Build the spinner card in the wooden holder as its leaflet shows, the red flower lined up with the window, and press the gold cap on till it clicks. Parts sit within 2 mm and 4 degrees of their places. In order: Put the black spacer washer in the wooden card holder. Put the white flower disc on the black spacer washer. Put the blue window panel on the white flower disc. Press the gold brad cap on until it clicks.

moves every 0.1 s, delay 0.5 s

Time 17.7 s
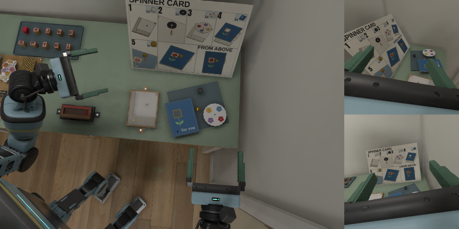C578 R526658258508507599600493493110e495712161 L447672318594518529523529407110e363717258

hold
B500502504
B499508515
B499516530
B498522543
B497527552
B496531558
B496532560
B497530557
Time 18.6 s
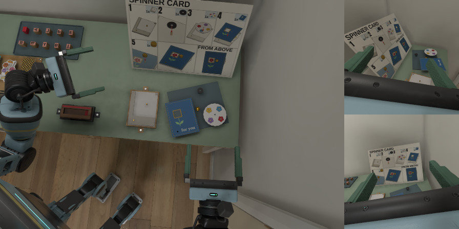C578 R523658262504507600600494496110e495712164 L442672320593518532526529408110e361717258

B497526551
B498521542
B499515530
B499508515
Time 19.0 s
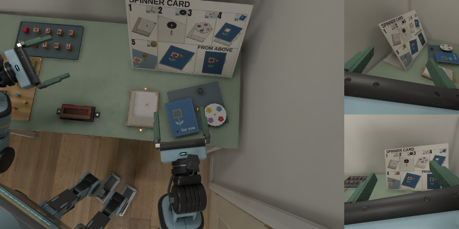C578 R499658287488507599599494512110e489712184 L409672331587518546540529413110e342717257

hold
hold
hold
hold
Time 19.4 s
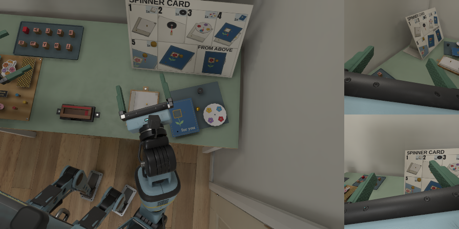C578 R473658307473507596596493527110e478712205 L378672336579518559553528420110e321717251

hold
hold
hold
hold
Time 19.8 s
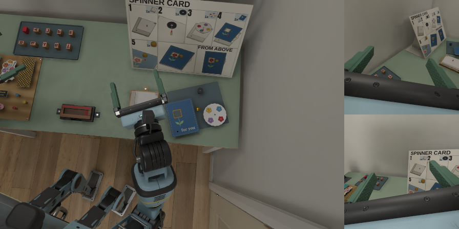C578 R473658307472507596596494528110e478712206 L377672336578518560554529421110e320717250

R498499500501499500500
R495496501502498500500
R491493502503496500500
R486490503504494500500e506497504
R482488504506492501500e509496503
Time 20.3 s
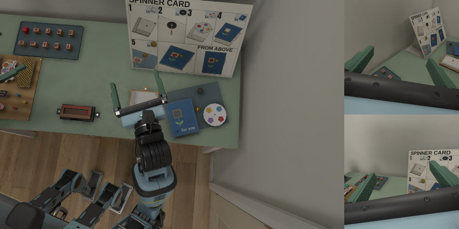C578 R472658307472507596596493528110e477712206 L377672336578518560554529421110e320717251

R479484504508491502500e509496504
R476481503509489502500e509495506
R474480502510488503500e510494507
R473479501510488504500e512493507
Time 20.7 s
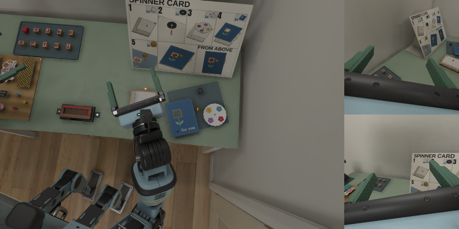C578 R468655308467503594594492533110e479712207 L377672336578518560554529421110e320717251

R473478500510488505500e513492508
R475476499510488507500e514491508
R478477499510488509500e514490508
R482479501509490510500e515489508
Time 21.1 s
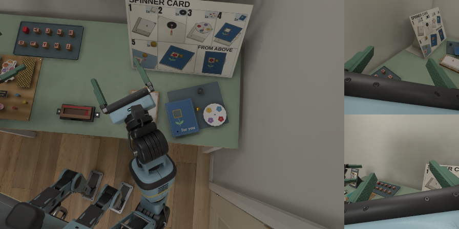C578 R460648309454491589589490545110e482710209 L377672336578518560554529421110e320717251

R486481504506492511500e516488509
R491485507504493513500e517486509
R497489511502496514500e517486508
R503494516498499514500e516485507
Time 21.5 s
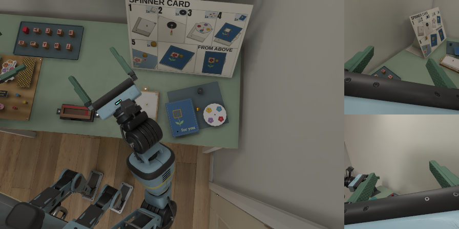C578 R448638310441474576580490559110e487707213 L377672336578518560554529421110e320717251

R508500521495502514500e516484507
R513507526492505513500e516483506
R518517531489508511500
R523525534487511509500e517481505
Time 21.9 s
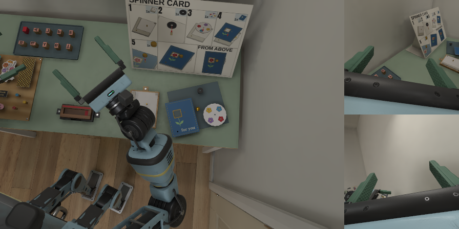C578 R443630312439456566574499567110e494701217 L377672336578518560554529421110e320717250

R529535535484514508500e517481504
R533543534481516506500e517480502
R538550530478517503500e516480501
R542556525477518501500e516480500
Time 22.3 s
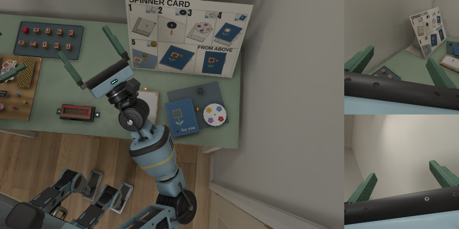C578 R447632322452452573575520563110e501694220 L377672336578518560554529421110e320717250

R545561519476518499500e515480500
R548562511475519498500e514481499
R549563502474518496500e513482499
R549561494474517495500e512483498
